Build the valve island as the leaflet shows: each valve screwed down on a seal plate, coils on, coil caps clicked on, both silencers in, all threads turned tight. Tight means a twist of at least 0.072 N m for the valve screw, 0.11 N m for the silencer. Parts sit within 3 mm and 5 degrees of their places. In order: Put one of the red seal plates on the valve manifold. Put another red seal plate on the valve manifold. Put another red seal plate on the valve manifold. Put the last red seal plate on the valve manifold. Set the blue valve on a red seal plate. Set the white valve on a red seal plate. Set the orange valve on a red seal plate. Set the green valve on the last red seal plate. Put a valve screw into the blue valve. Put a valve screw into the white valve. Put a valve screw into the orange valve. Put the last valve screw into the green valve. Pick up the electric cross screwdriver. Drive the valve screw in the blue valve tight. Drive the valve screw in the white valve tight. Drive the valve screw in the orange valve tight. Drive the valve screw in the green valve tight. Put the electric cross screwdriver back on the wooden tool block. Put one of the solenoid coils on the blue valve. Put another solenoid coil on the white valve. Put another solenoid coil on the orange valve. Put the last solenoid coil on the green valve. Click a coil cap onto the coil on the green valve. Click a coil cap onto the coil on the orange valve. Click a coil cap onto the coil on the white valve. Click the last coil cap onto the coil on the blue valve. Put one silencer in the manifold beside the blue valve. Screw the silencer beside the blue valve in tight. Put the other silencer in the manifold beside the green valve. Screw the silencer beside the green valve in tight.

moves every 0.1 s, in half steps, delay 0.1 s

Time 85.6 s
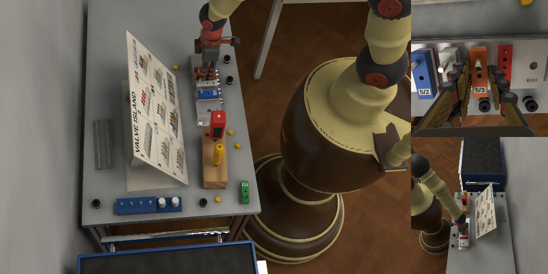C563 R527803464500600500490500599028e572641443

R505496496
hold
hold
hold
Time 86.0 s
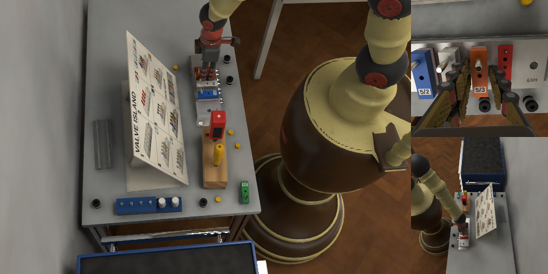C563 R527803464500600500490500599027e572641443

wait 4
R503496497
hold
hold
hold
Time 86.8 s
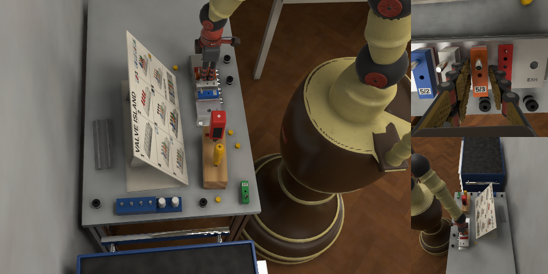C563 R527803464500600500490500599027e572641443

R502474499
R503448497
R502416499
R506398495500498500509
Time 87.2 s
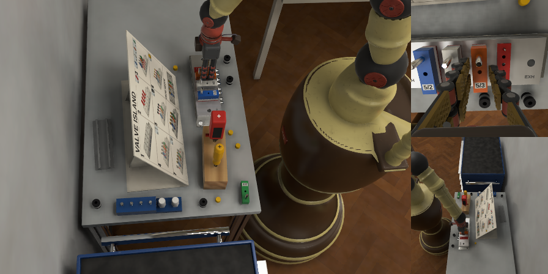C563 R527796464500600500490500599028e578635440

R504388489500496500500
R507388476500492497500
R511392463500484497500
R516400448499478498500
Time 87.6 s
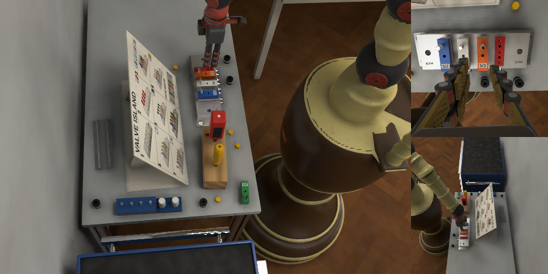C563 R528773460499600500485499599036e592622432

R522412433499474498500
R525422420499468498500
R526438412499464498500
R528452407499462498500
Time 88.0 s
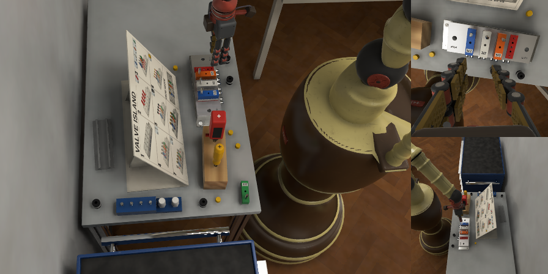C563 R533756446499600501464499593037e608614421

R529468406499462498500
R529478406497460500500
R529488406496460498500
R529494406496462498500
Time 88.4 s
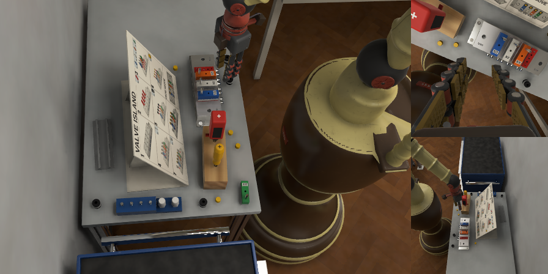C563 R538750426499600501439499580037e618611415

R530502408497462500500
R529508409497460500500
R530518408497460500500
R528524407497462500500
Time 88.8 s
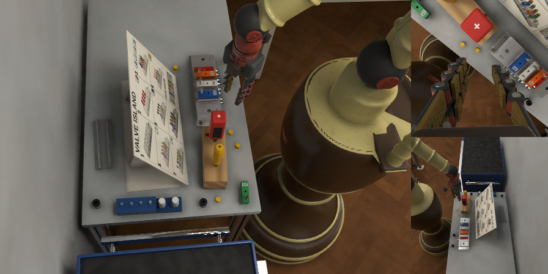C563 R544750409499600501422499562037e622611413

R530530408496462498500
R528538407496460498500
R529548409497460500500
R527556410497462500500
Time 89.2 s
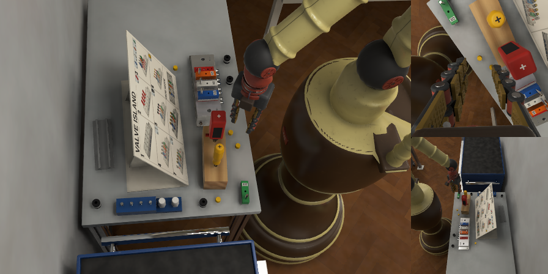C563 R550758386500600501406500534037e617613407

R527566416497464500500
R526576422497466500500
R525584433497472500500
R520590445494476499500
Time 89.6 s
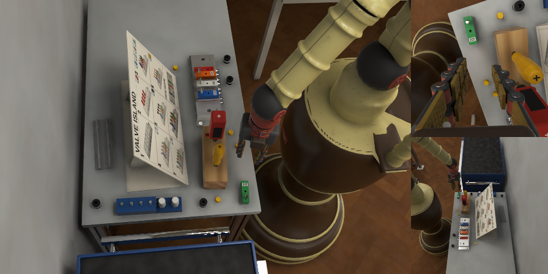C563 R555771371500600502401500512037e609617399

R515596462494482499500
R511594475497488500500
R507572489
R503546497
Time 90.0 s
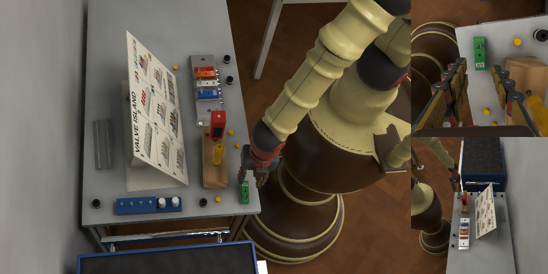C563 R558793361501600501400501498037e593630385

R503520500497500503500
R505506503
hold
hold
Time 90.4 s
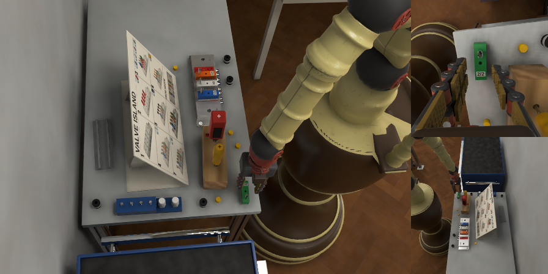C563 R558798361500600500400500498037e591632383

hold
hold
R501498504
hold
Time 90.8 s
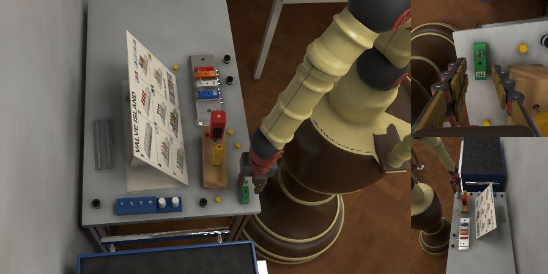C563 R558798361500600500400500498037e591632383

R501498504
hold
hold
hold
R503522503
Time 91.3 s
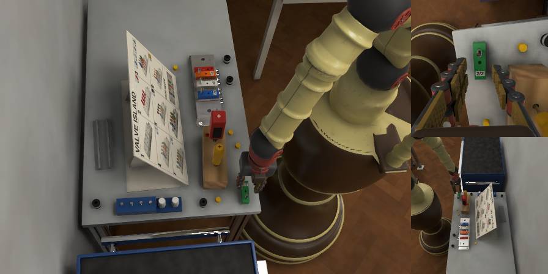C563 R558798361500600500400500498037e591632384

R501548504
R501558504
R500550503500502500500
R501534502
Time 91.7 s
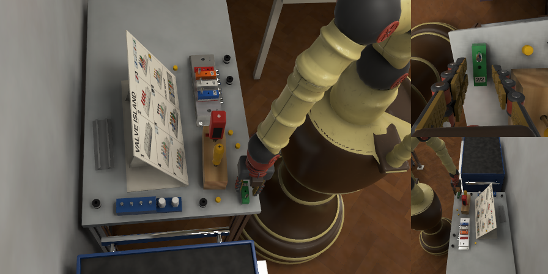C563 R557808361500600500400500498037e583640379

R504522502
R504508502
R503500503
hold
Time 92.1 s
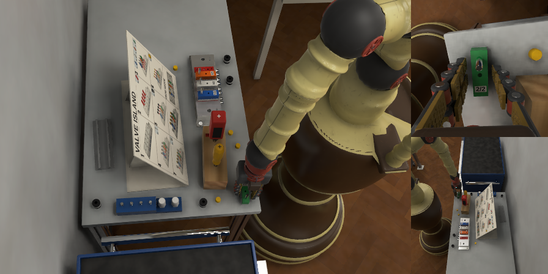C563 R558813361500600500400500498037e581643377

R501498502498500501483
hold
R501496502
hold
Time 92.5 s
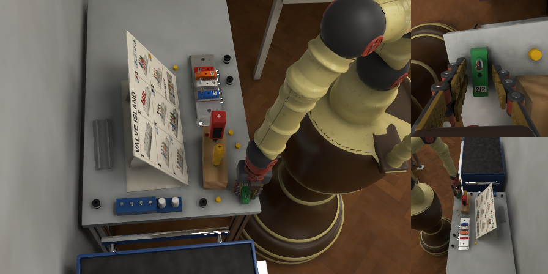C563 R558813361500600500400500498037e581643378

hold
hold
hold
R501498502500500500496
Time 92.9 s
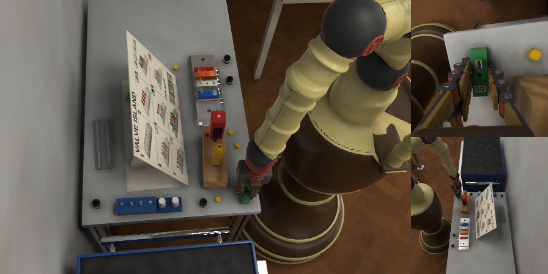C563 R558813361500600500400500498022e581643378

hold
hold
R501478502500500500490
R501454504
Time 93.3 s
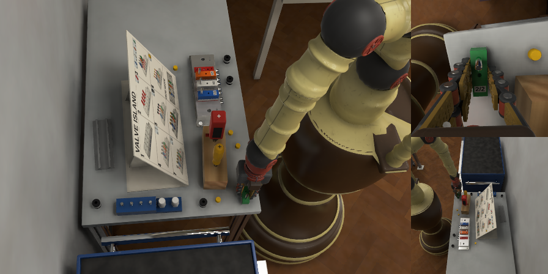C563 R557811361500600500400500498022e582642378

R501422507500502500500
R500402513500504500500
R497390521502506499500
R494390531502510499500
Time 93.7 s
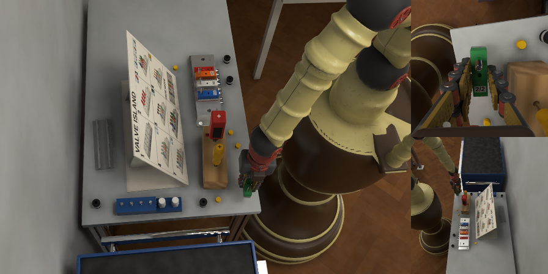C563 R557793364500600499400500501021e594628388

R489392540502514499500
R487398550502518499500
R484404560502522499500
R483410568502526499500
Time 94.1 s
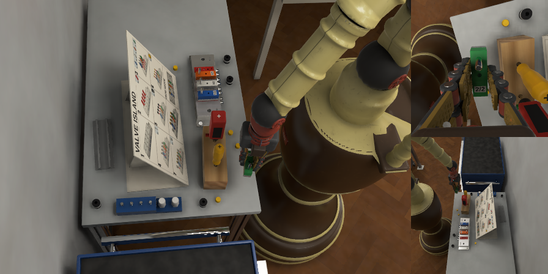C563 R554771373500600499401500514021e609617401

R481418578502530499500
R479428587503532500500
R477436594503534500500
R475446598502536499500
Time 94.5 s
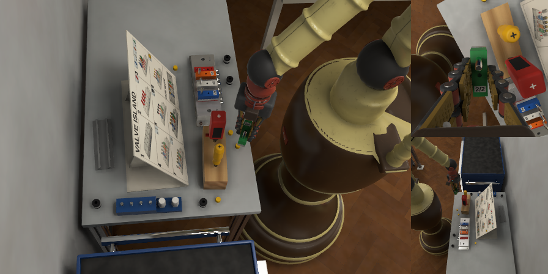C563 R549756391500600499407500536021e621612410

R474456601502538499500
R473466603504540499500
R473476603504540499500
R474486604503538500500
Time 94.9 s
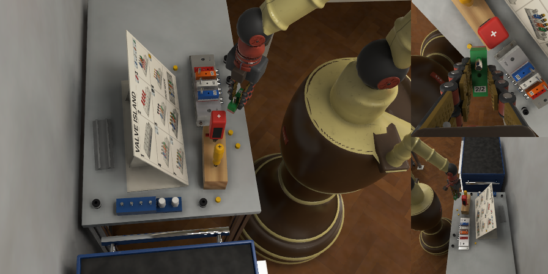C563 R543749412500600499420501561021e622611413

R474494607503538500500
R473500605503540500500
R474510604503540500500
R474520604503538500500
